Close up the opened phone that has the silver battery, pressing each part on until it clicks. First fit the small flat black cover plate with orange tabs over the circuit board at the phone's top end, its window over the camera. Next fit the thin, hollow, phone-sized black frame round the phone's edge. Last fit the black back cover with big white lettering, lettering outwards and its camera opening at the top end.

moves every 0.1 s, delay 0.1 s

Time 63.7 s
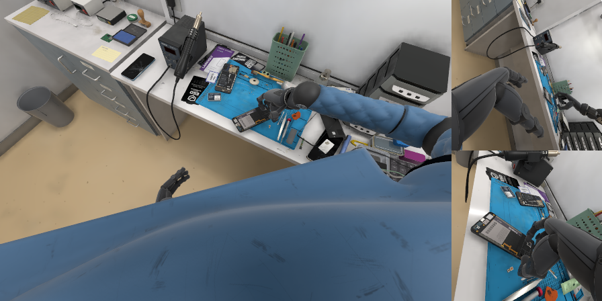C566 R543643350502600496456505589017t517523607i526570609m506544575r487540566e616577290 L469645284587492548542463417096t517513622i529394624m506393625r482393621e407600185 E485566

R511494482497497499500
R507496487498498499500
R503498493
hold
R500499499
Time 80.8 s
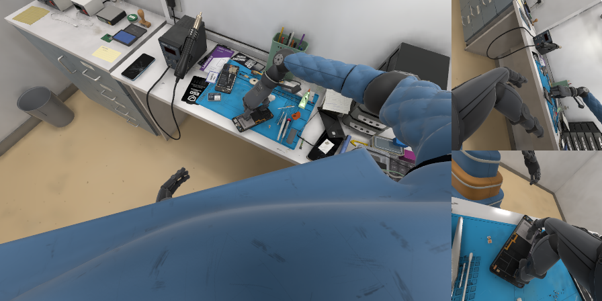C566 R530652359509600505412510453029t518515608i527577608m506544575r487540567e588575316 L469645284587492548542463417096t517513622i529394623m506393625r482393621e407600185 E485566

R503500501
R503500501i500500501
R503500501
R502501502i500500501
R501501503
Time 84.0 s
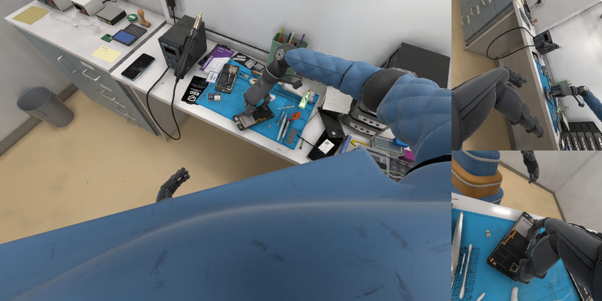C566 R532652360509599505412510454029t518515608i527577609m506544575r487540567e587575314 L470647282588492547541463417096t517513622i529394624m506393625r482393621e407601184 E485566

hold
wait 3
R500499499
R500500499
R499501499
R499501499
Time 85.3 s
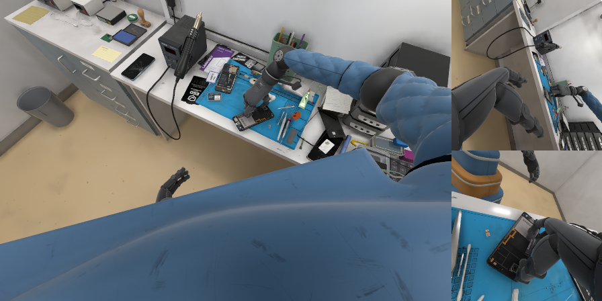C566 R530652363509600505412510453029t518515608i527577608m506544575r487540567e585574317 L469645284587492548542463417096t517513622i529394624m506393625r482393621e407600185 E485566

hold
R500500499i500501501
R499500498
hold
R498500498
R497499497
R497499497i500503502
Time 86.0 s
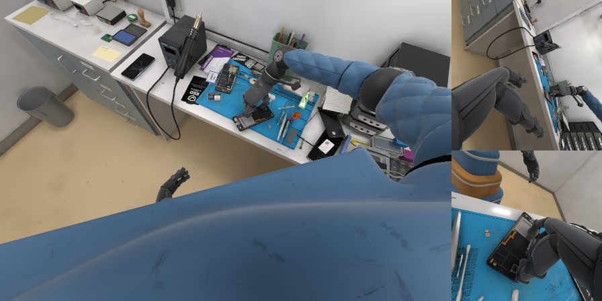C566 R529652362509599505412510453028t518515608i527576608m506544575r487540567e585574317 L469645284587492548542463417096t517513622i529394624m506393625r482393621e407600185 E485566

R498498498
R498497498i500503502
R498495498i500503501
R499493498
R499493499i500500499
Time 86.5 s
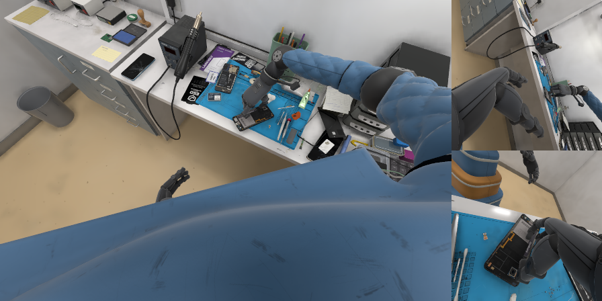C566 R530651359509599505412510454030t518515608i527579610m506544575r487540567e587575315 L470647282588492547541463417096t517513622i529394623m506393625r482393621e407601184 E485566

Ri500499499
Ri500498499
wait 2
R503498497500502500500
R505498494
R507499489500502500500
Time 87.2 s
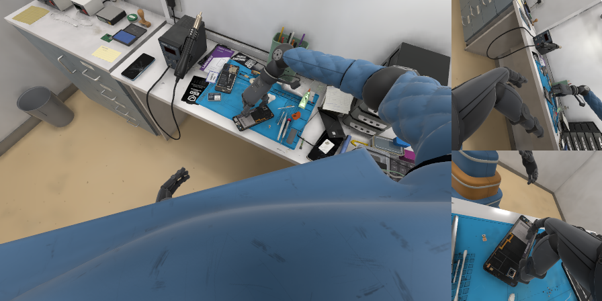C566 R531651359509599505411510456029t518515608i527577609m506544575r487540567e589574314 L470647282588492547541463417096t517513622i529394624m506393625r482393621e407601184 E485566

R507500486
R506502488
R504504492
R503504496
R502504498
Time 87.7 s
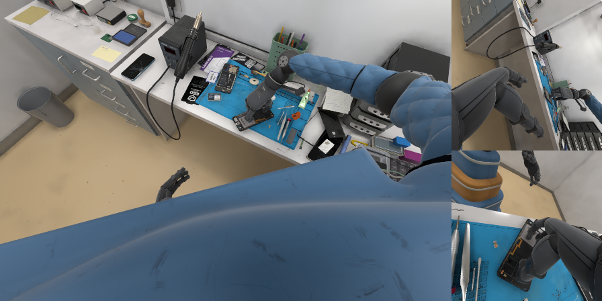C566 R532651356509599504411510456029t518515608i527577609m506544575r487540567e593574314 L469645284587492548542463417096t517513622i529394624m506393625r482393621e407600185 E485566

R502502499
R503500500
R504500500
R504500499i500501501
R504500498
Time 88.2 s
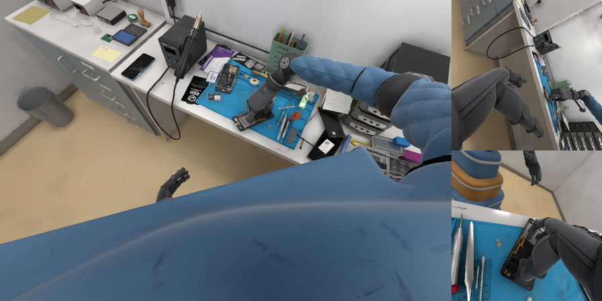C566 R533652356509600504411510456029t518515608i527577608m506544575r487540567e593574314 L469645284587492548542463417096t517513622i529394623m506393625r482393621e407600185 E485566

R504500497
R503500497
R503500497
R503501497i500500501
R503501496
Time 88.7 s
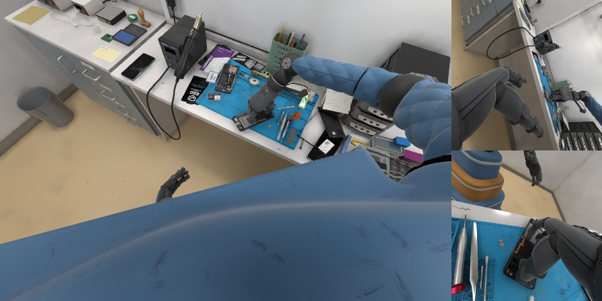C566 R534651355509600504411510456029t518515608i527578609m506544575r487540567e595574313 L469645284587492548542463417096t517513622i529394624m506393625r482393621e407600185 E485566

hold
hold
hold
R501501499
R501501500
R501501501
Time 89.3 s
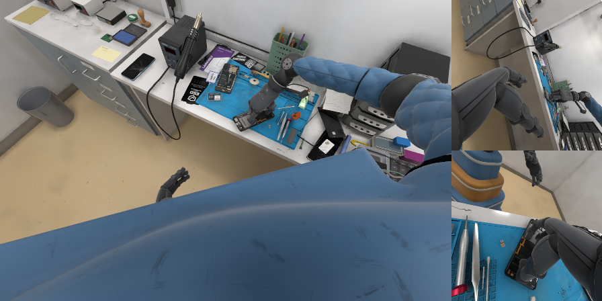C566 R534651355509600504411510456029t518515608i527577609m506544575r487540567e595574313 L469645284587492548542463417096t517513622i529394623m506393625r482393621e407600185 E485566

R500500501
hold
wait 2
R500500501
R499500501i500501502
R499500502
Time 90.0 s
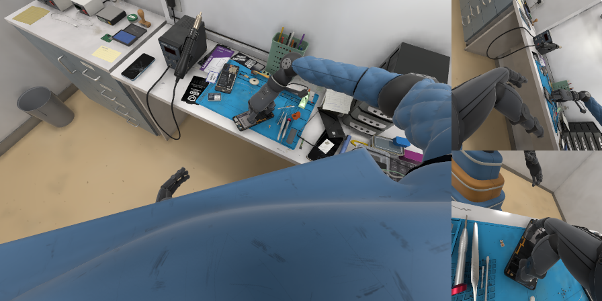C566 R534652355509600504411510455029t518515608i527577609m506544575r487540567e594574313 L469645284587492548542463417096t517513622i529394624m506393625r482393621e407600186 E485566

R499500502
hold
hold
R500501500
Ri500502501
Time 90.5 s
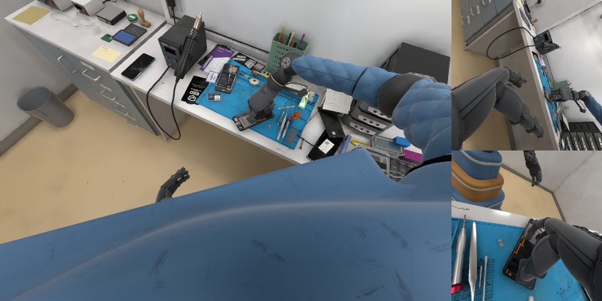C566 R534651356509600504411510456029t518515608i527577609m506544575r487540567e594574314 L469645284587492548542463417096t517513622i529394624m506393625r482393621e407600186 E485566

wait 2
R500501499
R500501498
R499501497i500503501
R498501497
R498501497
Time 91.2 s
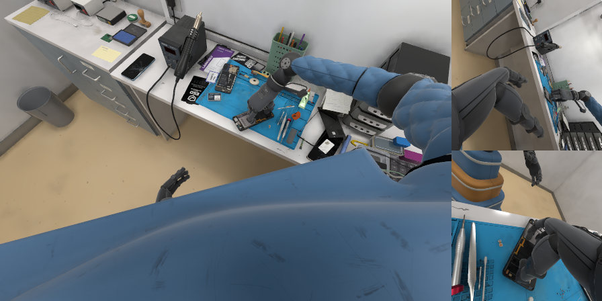C566 R533651355509600504411510456028t518515608i527576609m506544575r487540567e594574313 L469645284587492548542463417096t517513622i529394624m506393625r482393621e407600185 E485566

R498500497
R498499498
R498497499i501504501
R496493502
R496491505
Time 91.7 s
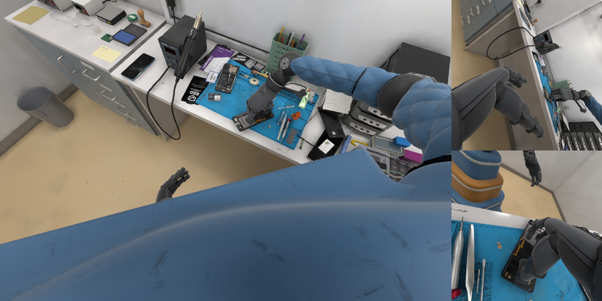C566 R532650355509599504411510456030t518515608i527580610m506544575r487540567e593574314 L469645284587492548542463417096t517513622i529394624m506393625r482393621e407600185 E485566

R496491508i500499499
R496494507i500497499
R498496505
hold
hold
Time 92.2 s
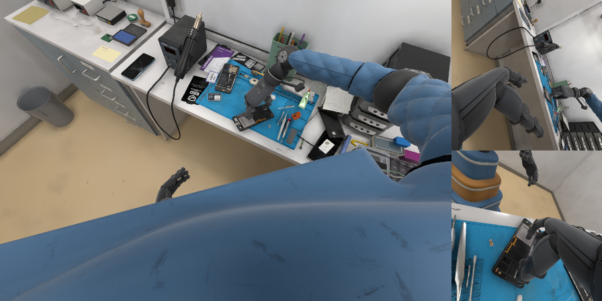C566 R531648358509599504411510456029t518515608i527578609m506544575r487540567e591573315 L469645284587492548542463417096t517513622i529394623m506393625r482393621e407600185 E485566

hold
R506500500499505503500t500505500i500495500
R511500501497509507500
R514501501497511509500i500495500
R512502501497511508500t500503500i500496500
R508503500498507505500t500503500
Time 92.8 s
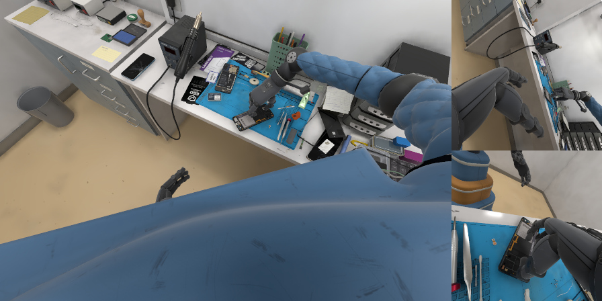C566 R535649359499600500405499468022t518520608i526572609m506544575r487540567e597575311 L469645284587492548542463417096t517513622i529394623m506393625r482393621e407600185 E485566

R502504499i500498500
R500504499t500500499i500498499
R499503499t500505498i499493497m500500498r500500498
R500503499t500499500i500499500m500500501r500500501e497499502
R500503499t500505499i500496499m500500499r500500499
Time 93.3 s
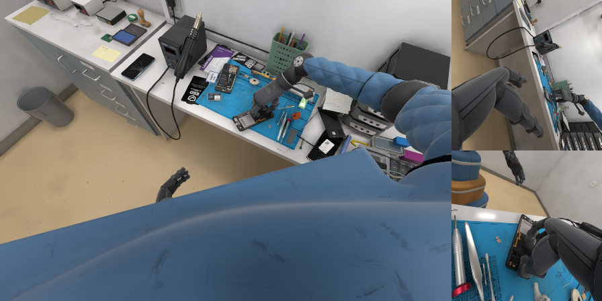C566 R538653357496600499404496472015t518524607i526567607m506544574r487540566e597577308 L470647282588492547541463417096t517513622i529394623m506393625r482393621e407601184 E485566

Rt499499501i500504502m500500501r500500501
R499501499
R500501499
R500502499t500498501
R501504499t500498501
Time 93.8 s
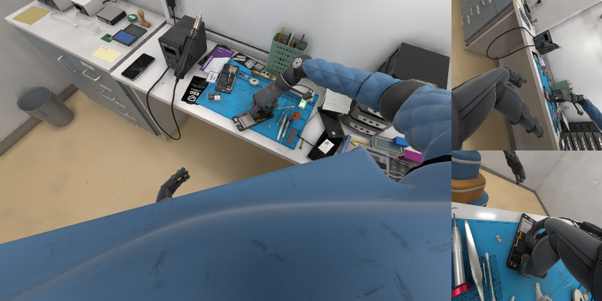C566 R536652359496600499404496472016t517524607i526569609m506544575r487540567e595576311 L469645284587492548542463417096t517513622i529394624m506393625r482393621e407600186 E485566

R501506499
R501507498t499497502
R501509498
R501510498i500502502
R501511498
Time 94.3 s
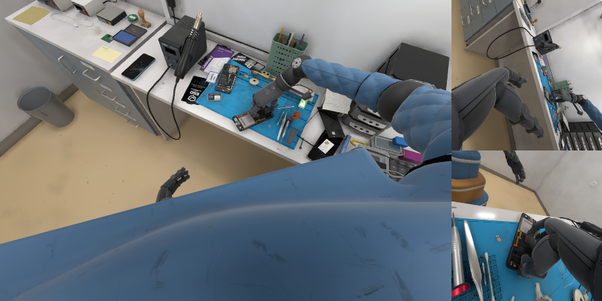C566 R536653360497600499404496472016t518523606i526569608m506544575r487540567e595576312 L469645284587492548542463417096t517513622i529394623m506393625r482393621e407600186 E485566

Rt498497503
Rt498497504
Ri500503503
R502511498
hold
R502509498t497497504i500504503
R502506498
R502504498t497497504
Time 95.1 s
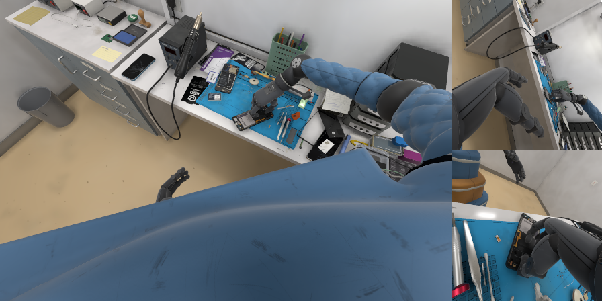C566 R536652360497600499404497472016t518524608i526569609m506544575r487540567e595576312 L469645285587492548542463417096t517513622i529394623m506393625r482393621e407600186 E485566

R501501498t497496504
R501499498i500504502
R501497498
R502494499t498496501i500500499
R501491499i500498498
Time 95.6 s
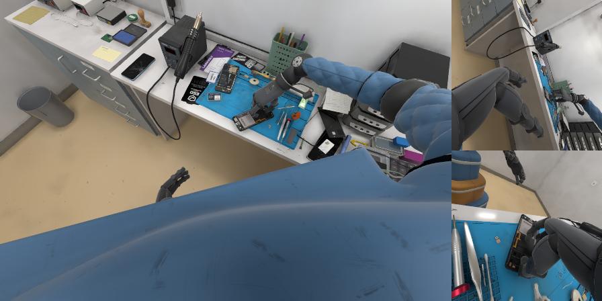C566 R536651359497600499404497472021t515521611i526573611m506544575r487540567e596575311 L469645284587492548542463417096t517513622i529394624m506393625r482393621e407600186 E485566

R496489500t501500498i500497498
R492489500t502502497
R490491501t502503498
R490494501
R494496501
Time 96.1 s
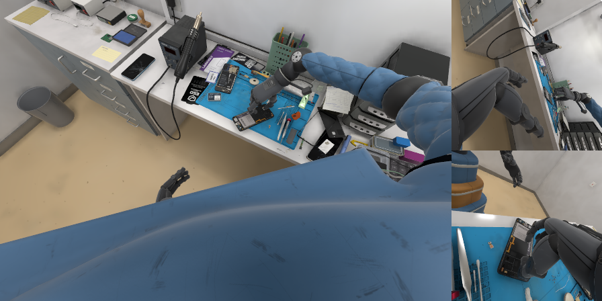C566 R532647360497600499404496472018t517522608i526570609m506544575r487540567e596574312 L469645284587492548542463417096t517513622i529394624m506393625r482393621e407600185 E485566

R498498500
hold
hold
R496501500502495496500t500494500i500506500
R493503502503490493500t500493500i500508500
R492503503503489491500
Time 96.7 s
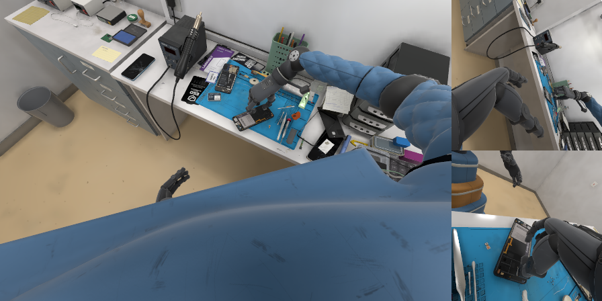C566 R531647361500600500406500467021t517520608i526572609m506544575r487540567e592574314 L469645284587492548542463417096t517513622i529394624m506393625r482393621e407600185 E485566

R493503503503490492500
R495505501502493495500
R498506499
R501505499
R501504499
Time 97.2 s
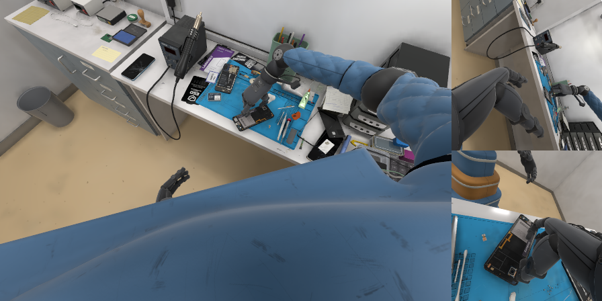C566 R529650362510599504411510455029t517516608i527578609m506544575r487540567e586574317 L469645284587492548542463417096t517513622i529394624m506393625r482393621e407600185 E485566

R500503499
R500502499
R502501500
hold
R503500501
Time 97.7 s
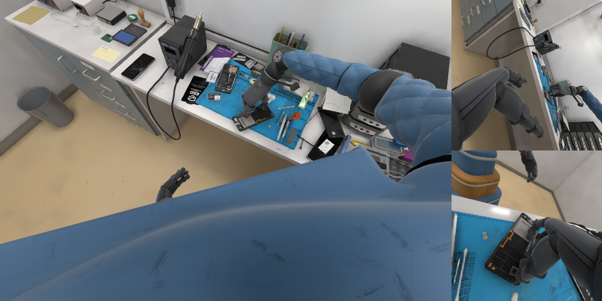C566 R529652362509600504411510455029t517516608i527578609m506544575r487540567e585575317 L469645284587492548542463417096t517513622i529394624m506393625r482393621e407600185 E485566

R504500501
R504500500
R504500500
R504501500i500499501
R504501500
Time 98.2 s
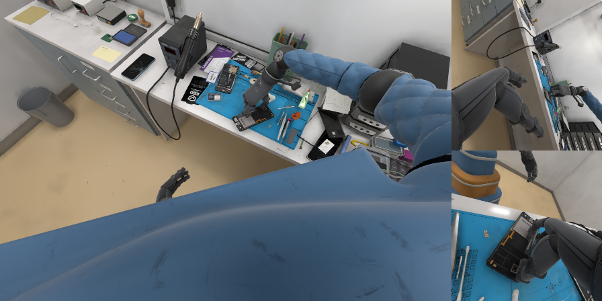C566 R530652363509600504411510455029t517516608i527579609m506544575r487540567e585574317 L469645284587492548542463417096t517513622i529394624m506393625r482393621e407600185 E485566

hold
hold
Ri500497500
Ri500496500
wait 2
R503501500
R502501501i500497501
